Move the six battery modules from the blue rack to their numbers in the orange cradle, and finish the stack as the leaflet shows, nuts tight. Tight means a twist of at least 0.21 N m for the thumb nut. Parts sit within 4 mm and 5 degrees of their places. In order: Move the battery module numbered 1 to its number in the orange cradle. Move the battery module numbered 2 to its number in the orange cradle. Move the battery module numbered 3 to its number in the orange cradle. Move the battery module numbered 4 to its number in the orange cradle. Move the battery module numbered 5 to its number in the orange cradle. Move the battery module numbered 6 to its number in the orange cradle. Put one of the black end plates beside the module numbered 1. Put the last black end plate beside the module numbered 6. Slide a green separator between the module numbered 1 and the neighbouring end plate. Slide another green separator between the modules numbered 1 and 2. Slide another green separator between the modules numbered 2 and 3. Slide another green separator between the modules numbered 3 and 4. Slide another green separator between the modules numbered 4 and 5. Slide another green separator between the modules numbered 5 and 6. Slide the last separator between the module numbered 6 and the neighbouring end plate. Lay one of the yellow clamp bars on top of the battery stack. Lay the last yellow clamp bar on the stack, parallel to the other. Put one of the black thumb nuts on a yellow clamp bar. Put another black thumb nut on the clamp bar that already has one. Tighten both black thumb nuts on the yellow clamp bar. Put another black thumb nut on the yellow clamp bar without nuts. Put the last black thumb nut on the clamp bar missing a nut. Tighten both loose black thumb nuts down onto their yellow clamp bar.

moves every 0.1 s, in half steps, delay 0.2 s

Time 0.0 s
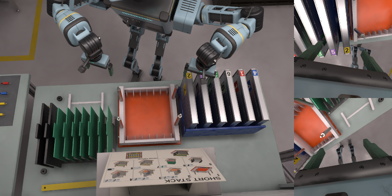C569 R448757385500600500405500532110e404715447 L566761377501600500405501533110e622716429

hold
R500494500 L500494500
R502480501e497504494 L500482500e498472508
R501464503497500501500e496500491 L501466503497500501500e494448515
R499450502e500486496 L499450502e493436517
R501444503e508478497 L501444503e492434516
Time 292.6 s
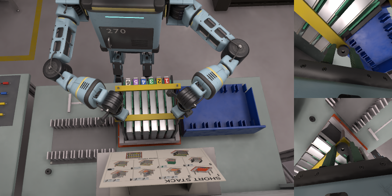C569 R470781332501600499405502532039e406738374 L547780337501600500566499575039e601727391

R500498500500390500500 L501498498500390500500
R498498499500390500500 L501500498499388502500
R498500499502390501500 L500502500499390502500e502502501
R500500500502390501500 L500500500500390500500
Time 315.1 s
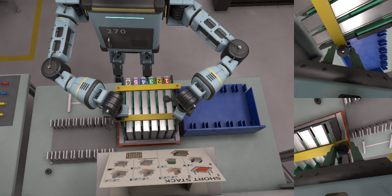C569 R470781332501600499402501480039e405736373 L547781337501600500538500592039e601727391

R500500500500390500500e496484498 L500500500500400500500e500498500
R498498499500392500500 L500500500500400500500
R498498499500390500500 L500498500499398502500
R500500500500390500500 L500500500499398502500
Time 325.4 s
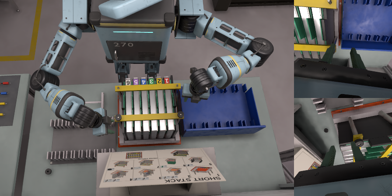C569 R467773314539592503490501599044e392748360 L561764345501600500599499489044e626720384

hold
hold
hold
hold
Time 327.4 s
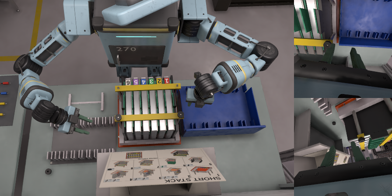C569 R437770316569571485519502598044e363753389 L562763343501600500599499489044e627720383

R509576487
R515574488501500503500
R521572486500498504500
R526572484500500504500
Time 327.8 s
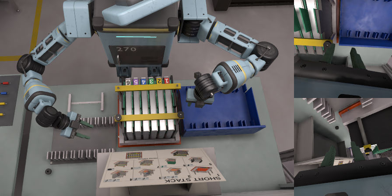C569 R438786313569570483522502598044e366760390 L562763343501600500599499489044e627720383

R529568484500500504500
R532566483
R535562480501500503500
R541560478503500504500
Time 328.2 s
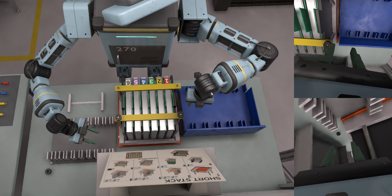C569 R444801310567573484521502598044e373766387 L562763343501600500599499489044e627720383

R545556479500500504500e542520472
R551554477e544518473
R551550477499500502500
R553548476501500503500
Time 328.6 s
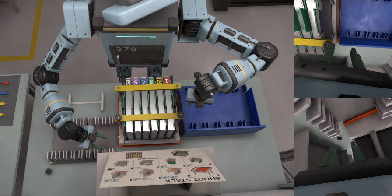C569 R453814305566574485520502598044e382771381 L562763343501600500599499489044e627720383

R555546477
R559542474499500502500
R560540475
R561536474
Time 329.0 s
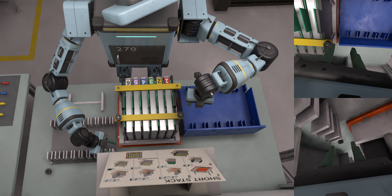C569 R464824300565575486520501598044e395775375 L562763343501600500599499489044e627720383

R561532474
R563530474499500502500
R562530476
R555524477
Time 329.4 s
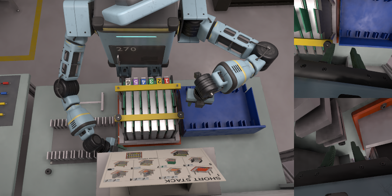C569 R478832295565575486520501598044e410777369 L562763343501600500599499489044e627720383

R543518482
R523508490
hold
hold
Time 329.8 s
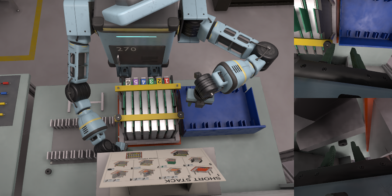C569 R489837290564575486519501598044e421776365 L562763343501600500599499489044e627719383

hold
R514514496
R528526494
R532528494
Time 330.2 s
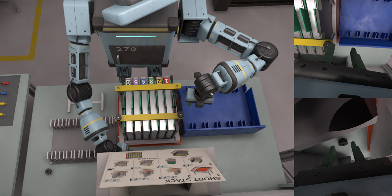C569 R489837290564575486520502598044e423776365 L562763343501600500599499489044e627719383

R529522493
R516512495
hold
hold
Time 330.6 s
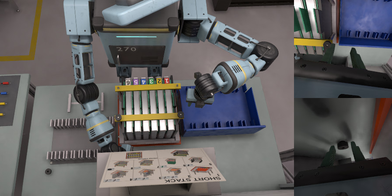C569 R495843289564575486519501598044e432774363 L562763343501600500599499489044e627720383

R500502500500500500460
R500502500500500500460
R502500501500500500460
R500500500500500500469
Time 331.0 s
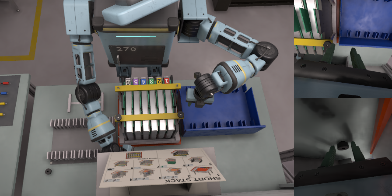C569 R495843289564575486520501598036e433774363 L562763343501600500599499489044e627720383

R497496501
R482484504
R465472506
R456466511e429506510
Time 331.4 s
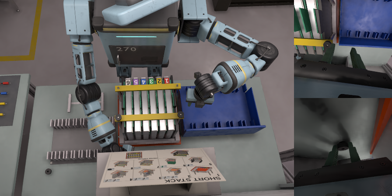C569 R495842289564575486520502598030e430775364 L562763343501600500599499489044e627720383

R451466515
R439464526
R425458535
R416450539
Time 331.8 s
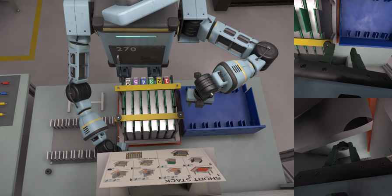C569 R485835292564575486520502598030e413776367 L562763343501600500599499489044e627720383

R415446541
R422442540
R430438542
R440428545503496499500e423468530
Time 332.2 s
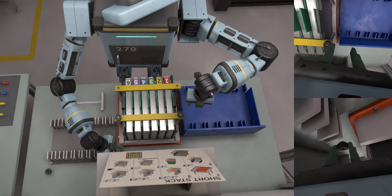C569 R467824300564575485520502598030e392775376 L562763343501600500599499489044e627720383

R449416545502494501500
R466406543502490501500
R488400541502488501500
R518402530501484503500
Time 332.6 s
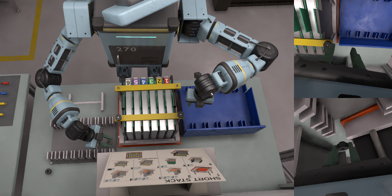C569 R455808310564576487517502598030e378768382 L562763343501600500599499489044e627720383

R542402520501482503500
R567410510501482503500
R581422504501482503500
R589430506499480502500
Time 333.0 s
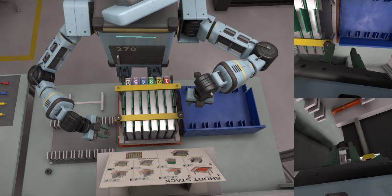C569 R460787316563577495506502600030e379762375 L562763343501600500599499489044e627720382

R591434512500480500500
R593444524500478500500
R593454538499480497500e561482457
R586472556499480493500
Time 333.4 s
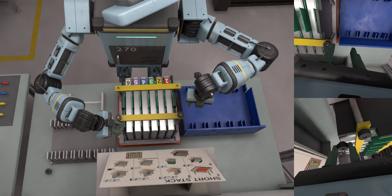C569 R480772319563578505491501600030e394758362 L562763343501600500599499489044e627720382

R576488574501482489500
R567504587503482490500
R564506593503482490500
R568496590504482493500
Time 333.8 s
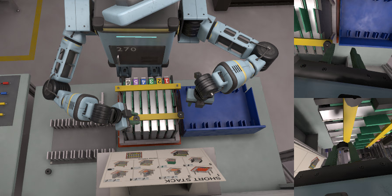C569 R498768332565575514477502597030e402760359 L562763343501600500599499489044e627720383

R572480586502482496500
R575460573500482500500
R573452563499484502500
R574458557498484504500
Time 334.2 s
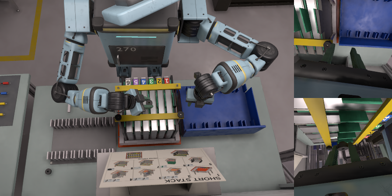C569 R513765351565572524464502593030e414761356 L562763343501600500599499489044e627720383

R575478555497486505500
R576508558498490504500
R573534559499492502500
R566552555
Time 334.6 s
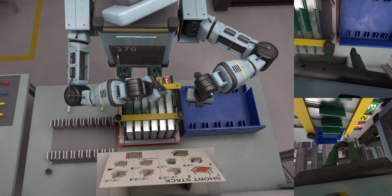C569 R530758363560574530454502589030e432756352 L562763343501600500599499489044e627720383

R555558549500498500500
R541554538
R528540524498500499500
R514522512
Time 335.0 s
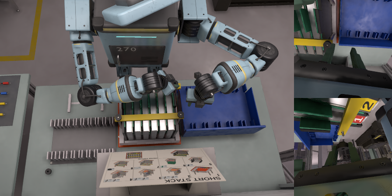C569 R543770375558575532451501587030e442762356 L562763343501600500599499489044e627720383

R504506505500500500500
hold
hold
hold
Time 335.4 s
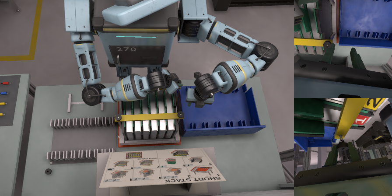C569 R546774377558575532451501587030e444763357 L562763343501600500599499489044e627720383

R499506497
R497514496
R496518498
R498516499
R500510500
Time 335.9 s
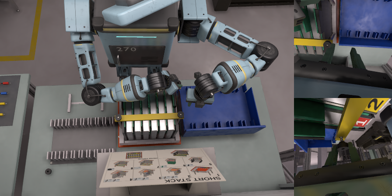C569 R546776376559575532451501587030e443764357 L562763343501600500599499489044e627720383

R500504500
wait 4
R499498502
hold
hold
R500502500
